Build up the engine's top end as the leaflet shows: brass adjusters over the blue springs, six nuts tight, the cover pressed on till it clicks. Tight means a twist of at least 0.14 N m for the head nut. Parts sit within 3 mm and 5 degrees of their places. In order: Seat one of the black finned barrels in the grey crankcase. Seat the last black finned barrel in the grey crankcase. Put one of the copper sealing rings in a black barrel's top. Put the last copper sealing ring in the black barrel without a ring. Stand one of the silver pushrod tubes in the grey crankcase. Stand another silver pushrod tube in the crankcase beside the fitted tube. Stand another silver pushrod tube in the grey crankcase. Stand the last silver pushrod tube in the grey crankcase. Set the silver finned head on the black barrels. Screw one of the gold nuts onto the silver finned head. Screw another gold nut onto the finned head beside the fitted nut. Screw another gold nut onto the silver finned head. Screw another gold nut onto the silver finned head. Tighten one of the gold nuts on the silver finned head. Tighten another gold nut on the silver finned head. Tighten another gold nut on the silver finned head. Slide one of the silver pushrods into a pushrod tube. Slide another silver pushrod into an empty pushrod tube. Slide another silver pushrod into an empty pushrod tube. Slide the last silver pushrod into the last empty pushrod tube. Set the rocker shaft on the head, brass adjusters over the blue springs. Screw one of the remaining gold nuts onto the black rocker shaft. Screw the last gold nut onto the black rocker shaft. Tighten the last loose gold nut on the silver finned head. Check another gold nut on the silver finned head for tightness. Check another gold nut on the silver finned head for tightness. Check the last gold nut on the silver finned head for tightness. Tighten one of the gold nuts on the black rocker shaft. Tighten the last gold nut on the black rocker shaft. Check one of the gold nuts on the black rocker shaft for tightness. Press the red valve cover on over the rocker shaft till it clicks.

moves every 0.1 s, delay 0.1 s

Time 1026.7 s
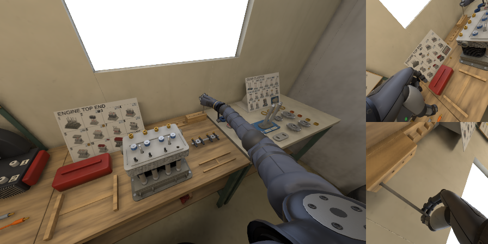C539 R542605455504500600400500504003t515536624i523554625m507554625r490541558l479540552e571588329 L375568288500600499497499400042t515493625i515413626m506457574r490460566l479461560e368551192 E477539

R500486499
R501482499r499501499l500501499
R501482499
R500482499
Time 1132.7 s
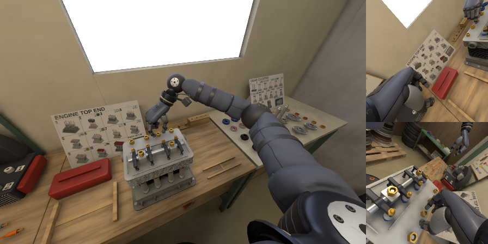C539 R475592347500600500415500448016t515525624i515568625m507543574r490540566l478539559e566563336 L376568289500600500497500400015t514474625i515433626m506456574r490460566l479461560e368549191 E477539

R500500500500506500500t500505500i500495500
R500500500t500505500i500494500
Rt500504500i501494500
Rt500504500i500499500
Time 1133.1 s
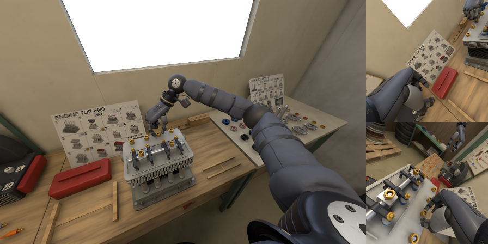C539 R475592347500600500411500454008t515530624i515563626m507543574r490540566l478539559e567563336 L375567289500600500497500400015t514474625i515433626m506456574r490460566l479461560e368549191 E477539

Rt500504500
Rt500505500
Rt501508498i502488497m500500499
Rt502523490i505472488m500500497r500500497l501500498
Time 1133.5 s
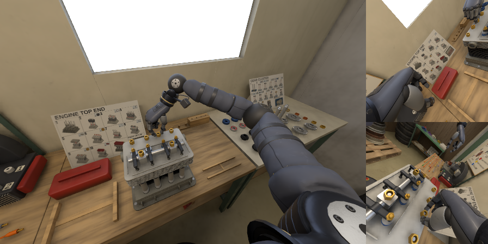C539 R475592347500600500411500454004t515534625i515563626m507543574r490540566l478539559e567563336 L375567289500600500497500400015t514474625i515433626m506456574r490460566l479461560e368549191 E477539

Rt505537480i509459477
Rt506540476i509458473m500500497r500500497l501500497
Rt506541477i509458474m500500497r500500497
Rt506540477m500500497r500500497l501500498
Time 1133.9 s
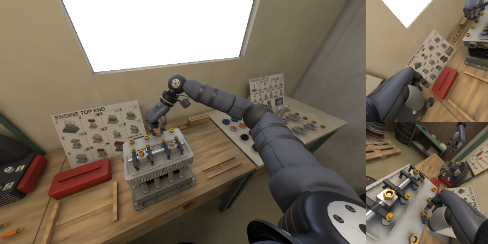C539 R475592347500600500411500454001t515536624i516560625m507543571r490540563l479539556e567563336 L376568289500600500497500400015t514474625i515433626m506456574r490460566l479461560e368549191 E477539

Rm500500497r500500497l500500498
Rm500500497r500500497l500500498
hold
Rm500500497r500501498l500501498
hold
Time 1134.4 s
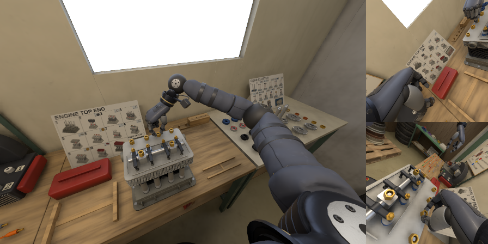C539 R475592347500600500411500454001t515536624i515561625m507544567r490540559l479539554e567563336 L376568289500600500497500400015t514474625i515433626m506456574r490460566l479461560e368549191 E477539

R500500500500502500500
R500500500500507500500m500501498r500501499l500501499
R500500500500512500500
R500500500500515500500
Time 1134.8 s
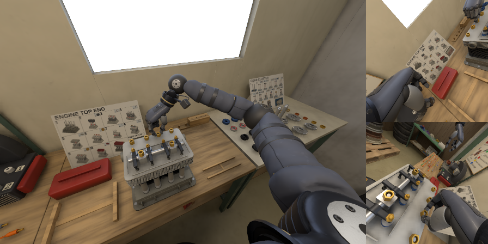C539 R475592347499600500409500458001t514536624i516561625m507544564r490541557l478541552e568563336 L376567289500600500497500400015t514474625i515433626m506456574r490460566l479461560e368549191 E477539

R500500500500516500500r499501499l500501499
R500500501500516499500
R500499501500515500500
R500499502500515500500t512539477r500501499
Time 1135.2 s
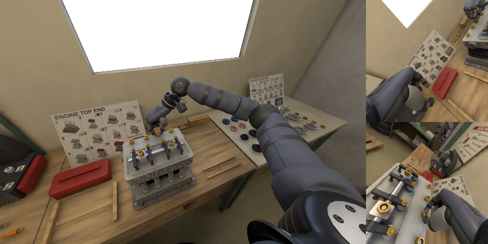C539 R475592346500600500402500480001t511536623i516560625m507545563r490542556l478542551e572563335 L375567289500600500497500400015t514474625i515433626m506456574r490460566l479461560e368549192 E477539

R500499502500514500500e506492499
hold
R500499502501503500500t515539477
hold
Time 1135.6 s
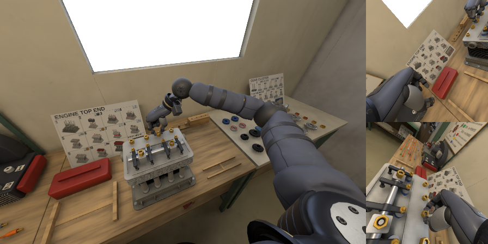C539 R475592346500600499400500497001t508536623i517560625m507545563r490543556l478542551e575560335 L375567289500600500497500400015t514474625i515433626m506456574r490460566l479461560e368549192 E477539

hold
R500500500500500500500t517540477i509459475
hold
R500500501
hold
R500500500500500500500t518540476
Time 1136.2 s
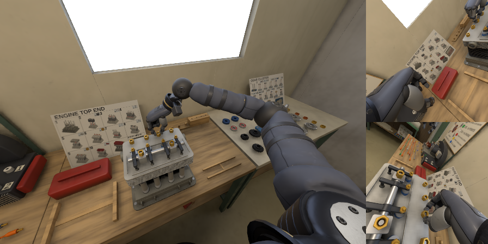C539 R475592346499600500400499497001t509536623i516560625m507545563r490543556l478542551e575560334 L376567289500600500497500400015t514474625i515433626m506456574r490460566l479461560e368549192 E477539

hold
hold
hold
Rt517536481i507464481
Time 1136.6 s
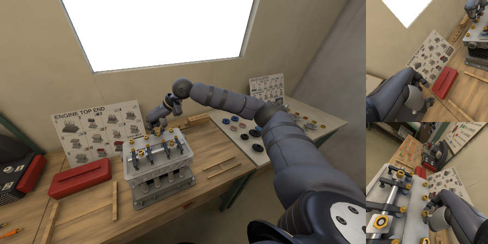C539 R475592346499600499400499497001t509536623i516560625m507545563r490543556l478542551e575560334 L376567289500600500497500400015t514474625i515433626m506456574r490460566l479461560e368549192 E477539

Rt508516495i502484494
Rt500499500i500501500
Rt500499500i500502500
Rt501498500i500503500
Rt501497500i500503500
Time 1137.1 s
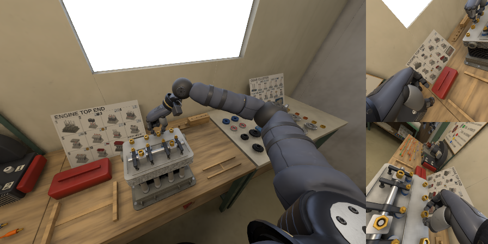C539 R475592346499600500400499497005t508533624i516562626m507545563r490543556l478542551e575560334 L376567289500600500497500400015t514474625i515433626m506456574r490460566l479461560e368549192 E477539

Rt503491500i499508500m500499504r500499504l500498503
Rt504492501m500498507l500499503
Rt504495501i499502500m499499507r500498507l501498506
Rm499500506l501500503
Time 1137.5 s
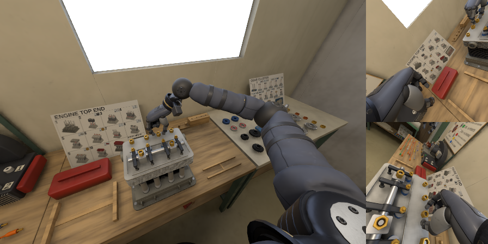C539 R475592346499600500400499497016t512525624i515570626m507543569r490542559l478541554e575560334 L376567289500600500497500400015t514474625i515433626m506456574r490460566l479461560e368549192 E477539

Rt502500500m500500502r500500503l500500503
Rm500500502r500500502l500500502
Rm500500502r500500502
hold
Rm500501501r500500501l500500501
Rm500501501
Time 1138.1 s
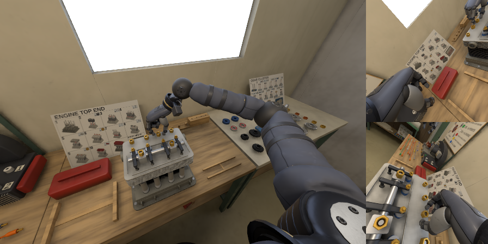C539 R475592346499600500400499497016t514525624i515569626m506543574r490541565l478540559e575560334 L376567289500600500497500400015t514474625i515433626m506456574r490460566l479461560e368549192 E477539

hold
R500499500l501499501
R500492501
R499484501500499499500
R494484500501493499500
R489490497501487500500
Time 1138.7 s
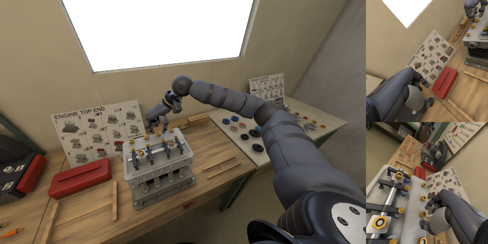C539 R475589346500600499400500497016t514525624i515568626m506544574r490541566l479539560e574559335 L375567289500600500497500400015t514474625i515433626m506456574r490460566l479461560e368549191 E477539

R487496495500484500500
R487499495500483499500
R487499495500483500500
R487500495500483500500
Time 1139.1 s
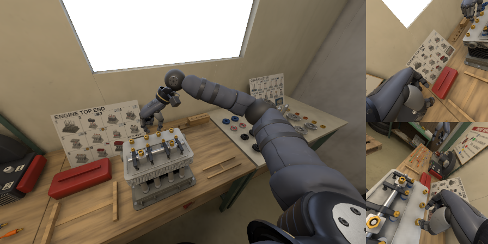C539 R470586345501600500403501475016t514525624i515568626m506544574r490541566l479539560e566559337 L376567289500600500497500400015t514474625i515433626m506456574r490460566l479461560e368549191 E477539

R487503495500484500500
R487506495500484500500
R491511497500489500500
R496516499500495500500e495505500
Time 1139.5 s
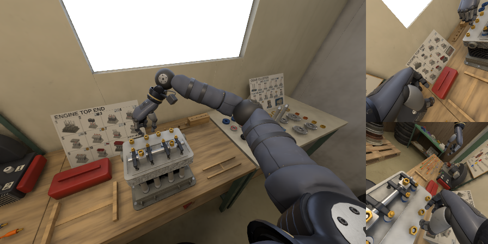C539 R464587343500600500412500452016t514525624i515568626m506544574r490541566l479539560e556560338 L376567289500600500497500400015t514474625i515433626m506456574r490460566l479461560e368549192 E477539

R500512499
hold
R500500500501500500500
R500500500
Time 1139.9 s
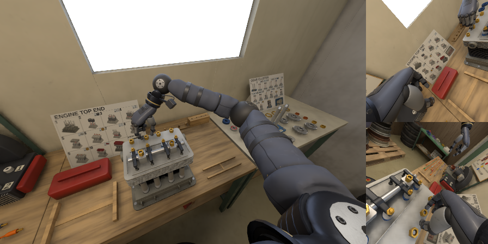C539 R463592342500600500415500448016t514525624i515568626m506544574r490541566l479539560e555562338 L375567289500600500497500400015t514474625i515433626m506456574r490460566l479461560e368549191 E477539

hold
hold
hold
hold
R500500499499495500500
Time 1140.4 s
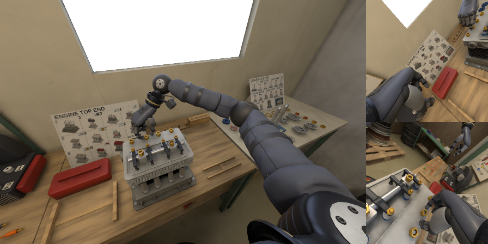C539 R463592342500600501415501448016t514525624i515568626m506544574r490541566l479539560e555562338 L375567289500600500497500400015t514474625i515433626m506456574r490460566l479461560e368549192 E477539

R500500499499490500500t501501500i500498500
R499500499499488500500i500499500
R500500499499489500500t500501500
R500501499500493500500
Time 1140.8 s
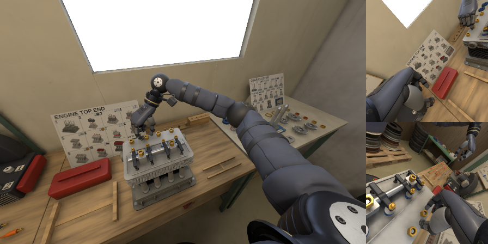C539 R463592342500600500423500436015t515525624i515568626m506544574r490541566l479539560e552562338 L376567289500600500497500400015t514474625i515433626m506456574r490460566l479461560e368549191 E477539

R500501499500497500500
hold
Rt500504500i500495500
Rt500505500
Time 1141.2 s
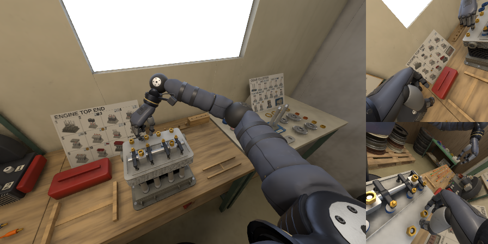C539 R463592341500600500426500433014t515526624i515567626m506544574r490541566l479539560e551563338 L376567289500600500497500400015t514474625i515433626m506456574r490460566l479461560e368549192 E477539

Rt500505500i500494500
Rt500504500i500494500
Rt500504500i500499500
Rt500504500
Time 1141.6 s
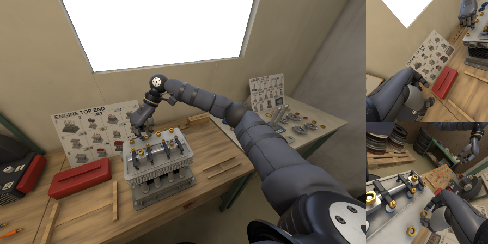C539 R463592341500600500426500433006t515532624i515562626m506544574r490541566l479539560e551563338 L376567289500600500497500400015t514474625i515433626m506456574r490460566l479461560e368549192 E477539

R501500501t501507498i502489497
Rt503523491i505472489m500500497r500500498l500500498
Rt505536481i509459477r500500497
Rt506540477i510456472m500500497r500500497l501500497
Rt506541476m500500497r500500497
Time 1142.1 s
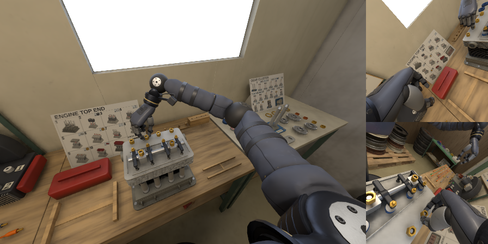C539 R463592341500600500426500433002t515535624i516560626m506544572r490540564l479539558e551563338 L376567289500600500497500400015t514474625i515433626m506456574r490460566l479461560e368549192 E477539

Rt506540477m500500497r500500497l501501497
Ri510456472m500500497r500500497
Rm500500497r500500497l500500498
Rm500500497r500501497l500500498
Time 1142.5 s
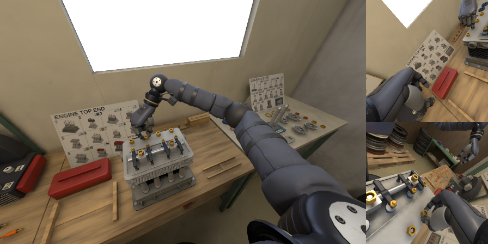C539 R463592342500600499426500433001t515536624i515561626m507544569r490540560l479540555e551563338 L376567289500600500497500400015t514474625i515433626m506456574r490460566l479461560e368549192 E477539

hold
Rt505539478m500500497r500501498l500501498
R500499500500501500500
R500499500500506500500
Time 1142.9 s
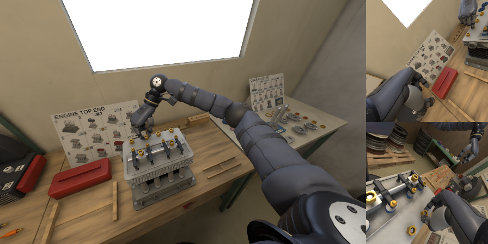C539 R463592342500600499426500433001t515536624i515561626m507544565r490541557l479540552e551563338 L376567289500600500497500400015t514474625i515433626m506456574r490460566l479461560e368549192 E477539

R500499500500512500500m500501498r499501499l500501499
R500499500500515500500
R500499500501516500500
R500499500501515500500e512494500
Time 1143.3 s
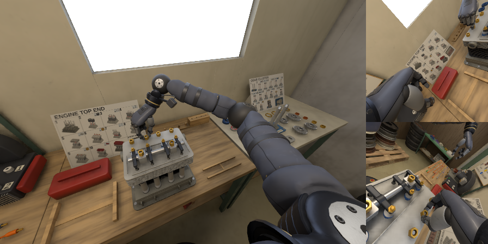C539 R463592341500600499417499444002t514536624i516561626m507545563r490542556l478541551e554563338 L375567289500600500497500400015t514474625i515433626m506456574r490460566l479461560e368549192 E477539

R500499500500515500500
R500499501500515500500
R500499501500514500500t509539478r500501500
R499499501500509500500
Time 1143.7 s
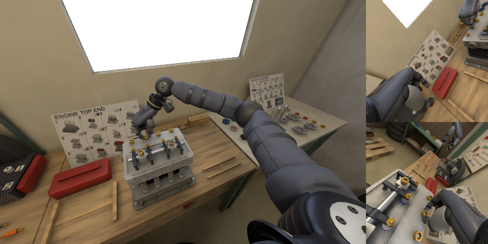C539 R463592341500600499408500462002t512536623i516561626m507545562r490542556l478542551e559562337 L375567289500600500497500400015t514474625i515433626m506456574r490460566l479461560e368549192 E477539

hold
R499499501501501500500t511539477
hold
hold
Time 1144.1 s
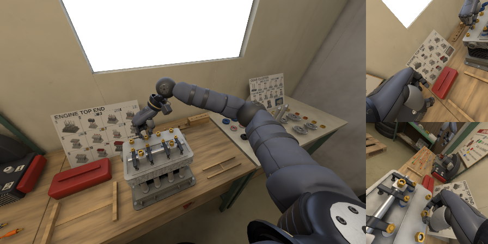C539 R463592341500600499404500472002t511536623i516560626m507545562r490543556l478542551e561561337 L375567289500600500497500400015t514474625i515433626m506456574r490460566l479461560e368549192 E477539

R500499502500507500500t512540477
R500499502500515500500
R500499501500518500500
R500499501500517499500
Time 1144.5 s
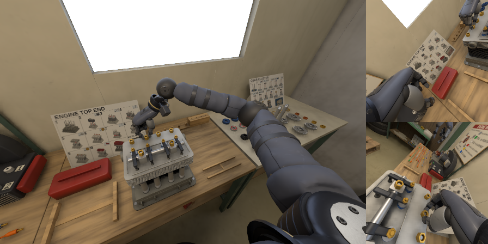C539 R463592341500600499402500482002t512535623i517560626m507545562r490543556l478542551e563561337 L376567289500600500497500400015t514474625i515433626m506456574r490460566l479461560e368549192 E477539

R500499502501511499500
R500499502501505500500t515540477i509457473
hold
hold
